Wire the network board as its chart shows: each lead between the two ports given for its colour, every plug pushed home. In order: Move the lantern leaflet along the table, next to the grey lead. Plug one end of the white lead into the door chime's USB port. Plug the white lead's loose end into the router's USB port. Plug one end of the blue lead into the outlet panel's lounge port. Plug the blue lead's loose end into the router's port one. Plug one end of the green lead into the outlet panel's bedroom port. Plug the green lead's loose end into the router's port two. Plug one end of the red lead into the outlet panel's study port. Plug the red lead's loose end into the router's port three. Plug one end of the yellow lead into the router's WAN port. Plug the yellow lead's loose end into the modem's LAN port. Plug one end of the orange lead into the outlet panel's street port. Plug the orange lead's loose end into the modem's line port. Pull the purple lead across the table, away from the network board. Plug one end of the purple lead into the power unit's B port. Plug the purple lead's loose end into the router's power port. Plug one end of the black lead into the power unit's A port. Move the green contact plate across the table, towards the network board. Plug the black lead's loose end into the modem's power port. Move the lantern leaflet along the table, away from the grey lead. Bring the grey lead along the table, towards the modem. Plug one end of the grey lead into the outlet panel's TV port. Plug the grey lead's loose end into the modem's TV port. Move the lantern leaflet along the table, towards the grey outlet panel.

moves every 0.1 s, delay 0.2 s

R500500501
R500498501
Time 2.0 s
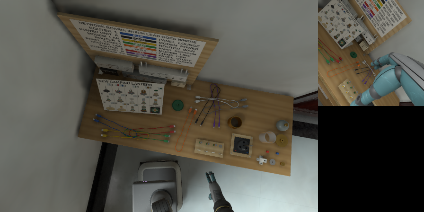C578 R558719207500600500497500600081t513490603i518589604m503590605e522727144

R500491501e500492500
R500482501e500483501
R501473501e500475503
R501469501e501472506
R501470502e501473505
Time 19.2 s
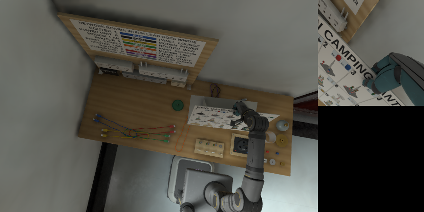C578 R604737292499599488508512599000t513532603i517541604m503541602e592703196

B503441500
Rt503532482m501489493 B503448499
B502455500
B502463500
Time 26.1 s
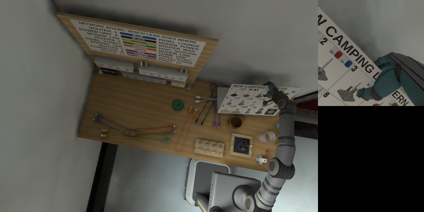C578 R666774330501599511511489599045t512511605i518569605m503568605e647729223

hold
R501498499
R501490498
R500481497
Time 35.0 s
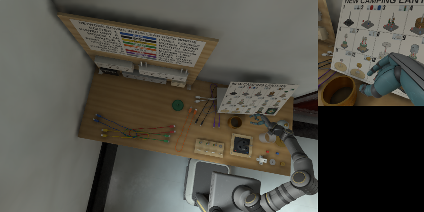C578 R659811291432573502503500600014t513520604i513558606m505536562e672728207

B500556501
B500563501
B500569501
B500571501
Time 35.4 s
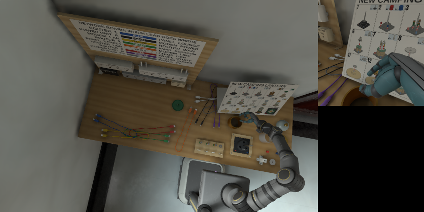C578 R643811294432573502503500600014t513520604i513558606m505536562e655729211

B501572501
B501569501
B500564501
B500556501
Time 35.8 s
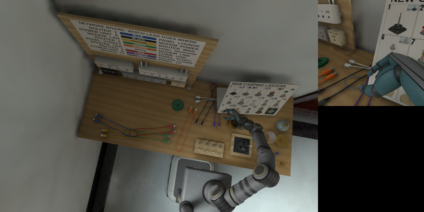C578 R612811300432573502503500600014t513520604i513558606m505536562e628729216

B500547501
B500536500
B500523500
B500510500
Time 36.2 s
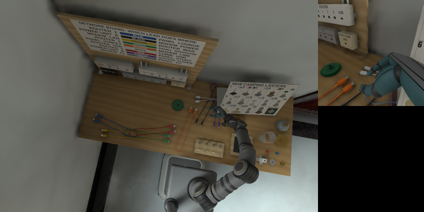C578 R590811304432573502503500600014t513520604i513558606m505536562e605729220

hold
hold
hold
hold
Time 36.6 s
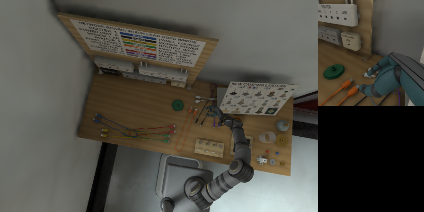C578 R587811305432573502503500600014t513520604i513558606m505536562e599729221

R501512503
R502523506
R502530508
R502528508
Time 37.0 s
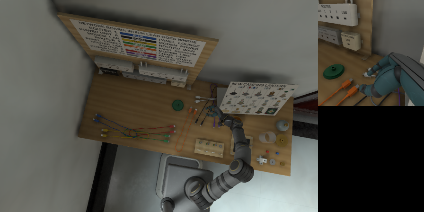C578 R587813305432573502502500600014t513520604i513558606m505536562e599729221

R501518505
R501510502500501500500
hold
R500500500
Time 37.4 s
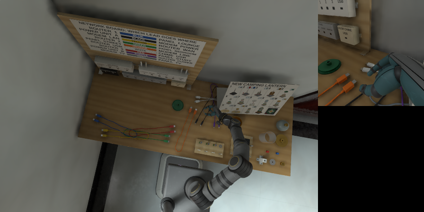C578 R587821307432573502502500600014t513520604i513558606m505536562e602736225

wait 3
R500500500
R499500500
hold
hold
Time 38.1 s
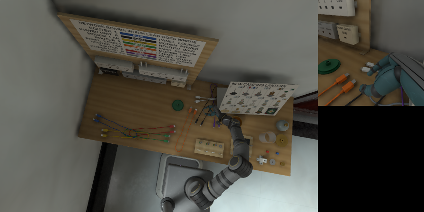C578 R587822307432573502503500600014t513520604i513558606m505536562e602737225

hold
hold
R496506512500499500500
R492512524
R488518534500498500500
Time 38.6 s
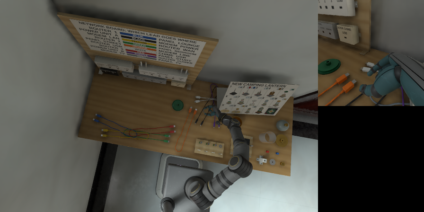C578 R587822307432573502503500600014t513520604i513558606m505536562e602737225

R487519537
R487519537500498500500
R487519536
R488520531
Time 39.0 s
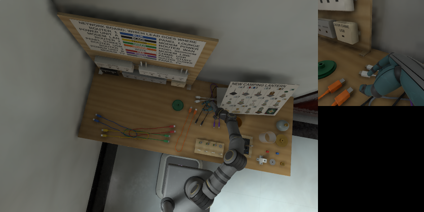C578 R583827318432573500501500600014t513520604i513558606m505536562e600745232

R490520525501500499500
R492518515
R495516507
R498510502
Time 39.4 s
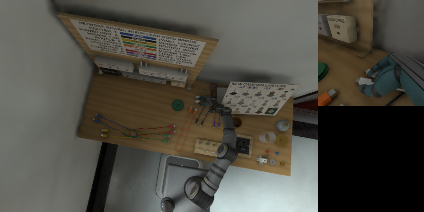C578 R579834328432573499499501600014t513520604i513558606m505536562e595757239

hold
R501502500500500500500
hold
hold
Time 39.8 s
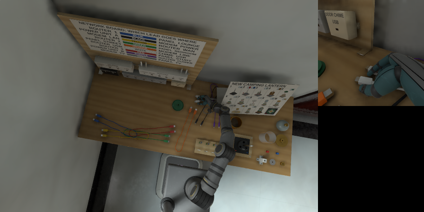C578 R579837329432573500500500600014t513520604i513558606m505536562e593762240

Rt499500500i499502499
Rt499505500i500494500
Ri500495500
Rt499505500
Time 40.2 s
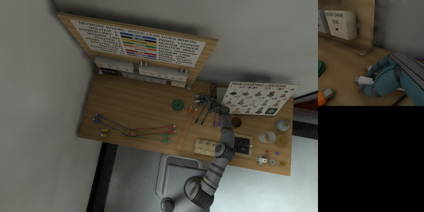C578 R579837329432573500499500600015t514520604i513558605m505536562e593762240

Rt499505500i500493500
Rt499505500i500493500
Rt499505500i500493500
Rt500503499i501493498
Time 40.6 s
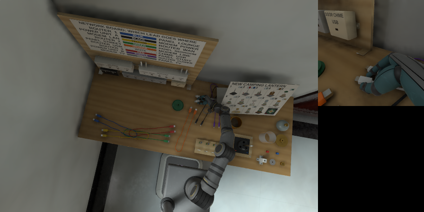C578 R579837329432573500500500600007t513525605i513553606m505536562e593762240

Rt500510496i502487495m500500498
Rt501517494i503481492m500500497
Rt501520492i503480491
Rm500500497
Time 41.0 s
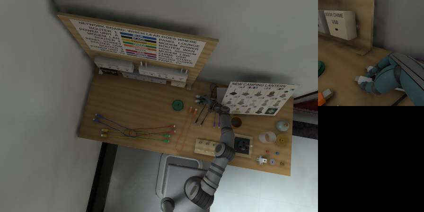C578 R579837329432573500500500600005t514526605i514549606m505537561e593762240

Rt501520493
Rm500500497
hold
R500493500
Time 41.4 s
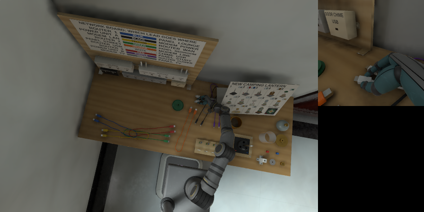C578 R579837329432573500500500600004t514526604i517549606m505537558e593762240

R500480500t501519493m500500498
R499463496t502516495i499483493m500500498
R498447489t504511497i498489496m500500498
R496438479t504509498i499491497m500501498
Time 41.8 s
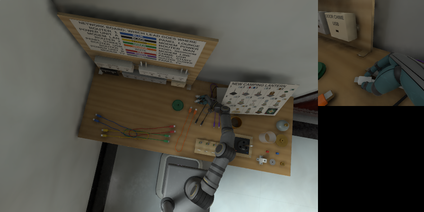C578 R579834329432573500500500600004t512527604i517549606m505537555e593760240

R495435471t503511497
R494436465t501513496i502489496
R493438462t500515495i502486495
R493439462t501517495i503484494
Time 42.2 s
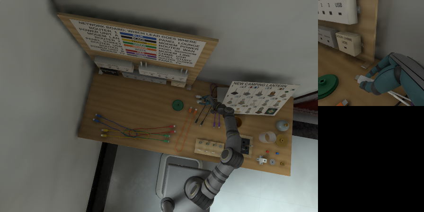C578 R578817324432574500500500600005t515526605i513549606m505537553e595742234

R493441463t501518494i503483493
R495452470t501520493i503481492
R496470481
Ri501480491
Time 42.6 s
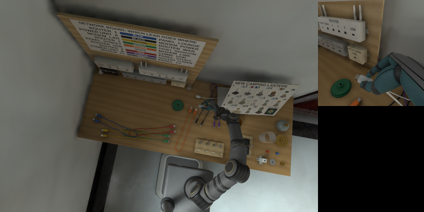C578 R575794310432574501500500600004t515527605i513549606m505538553e592722222

Rt504519493i495480490
Rt508512496i493485493m500500499
Rt508507498i497490496
Ri501492497
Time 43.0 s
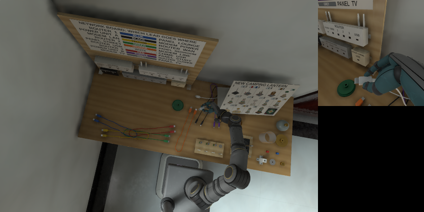C578 R574789307432573500500500600003t509527604i515549606m505538553e589717217

Rt502511497i501493498
hold
hold
Rt499509497i501490497 B500502500
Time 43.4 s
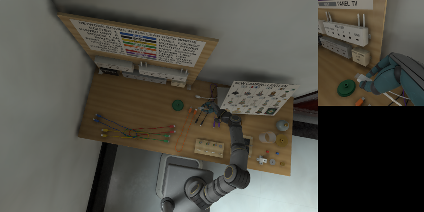C578 R574789307432573500500500600005t516526605i513550606m505538552e589717217

B499511500
B497525500
B495540500
B493552500
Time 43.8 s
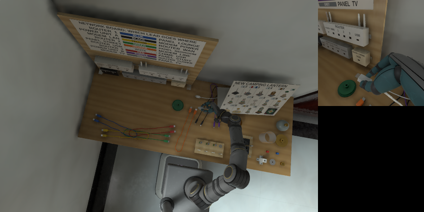C578 R573789307432573500500500600005t516527604i513550606m505538552e587717217

B492560500
B492565501
B492565501
B492562500
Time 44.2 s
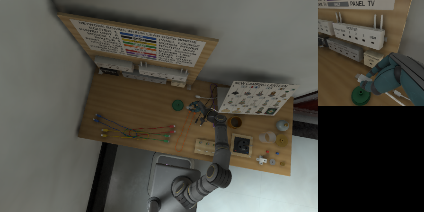C578 R554789308432573500499500600005t515527604i513550606m505538552e568717218

Rt499509498i502490497 B493554500
B495544500
B497530500
B498515500
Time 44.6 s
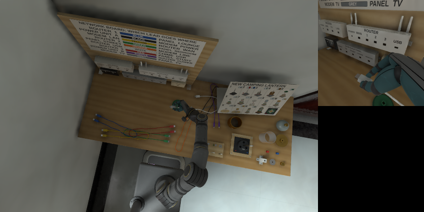C578 R526789310432574500499500600005t515526604i513550606m505538552e544717219

hold
hold
hold
hold
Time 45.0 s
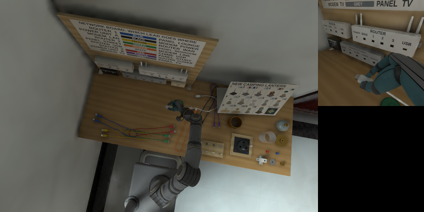C578 R521789310432573500499500600005t514526605i514550606m505538552e536717220

hold
hold
hold
hold
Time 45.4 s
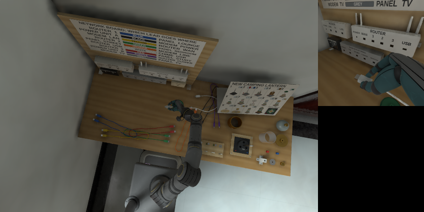C578 R521789310432573500499500600005t514526605i514550606m505538552e536717220

hold
hold
R500502510499508499500
R499503519498516499500
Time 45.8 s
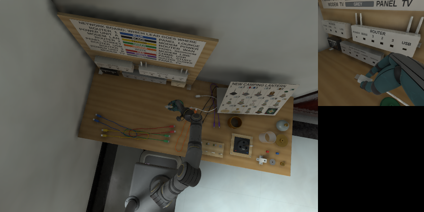C578 R521789310432573500499500600005t514526605i514550606m505538552e536717220

R499505526497522498500
R499504526497524498500t500511497i502488496
R501504524497525498500t500513496i502486495
R502503522497525499500t500515495i502484494
